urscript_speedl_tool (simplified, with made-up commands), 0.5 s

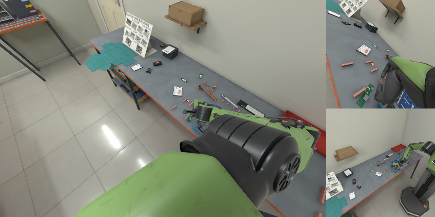R 198 627 357, 1 100 6, 27 -6 96, 11, tips 17 29 106, 18 65 108, 6 43 74, -10 40 66. Base. Camera 713, 0 86 52, 100 0 0

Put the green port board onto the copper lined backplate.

speedl(in_tool([-0.008, -0.036, -0.008, 0.06, -0.03, 0.32]), a=5)
rq_move(226)
set_thumb([0.000, 0.000, 0.000])
set_index([0.000, 0.000, 0.000])
set_middle([0.000, 0.000, 0.000])
set_ring([0.000, 0.000, 0.000])
set_base([0.000, 0.000, 0.000])
